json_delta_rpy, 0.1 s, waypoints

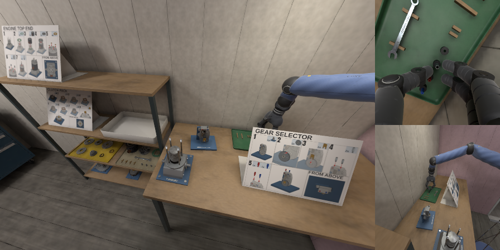R 904 -316 868, 3 8 -100, 87 49 7, 16, tips 0 -20 176, 15 18 178, -15 18 178. Base. Camera 141 17 1453, 76 21 -62, 27 -96 -1

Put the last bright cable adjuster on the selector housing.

{"arm": {"position": {"x": -0.3, "y": -0.3, "z": -6.1}, "rotation": {"roll": 0.3, "pitch": -0.1, "yaw": -0.5}, "grip": 0.09, "index": {"index_x": 0.0, "index_y": -1.1, "index_z": 0.0}}, "base": {"forward": 0.4, "left": 0.4, "turn_left": 0.0}}
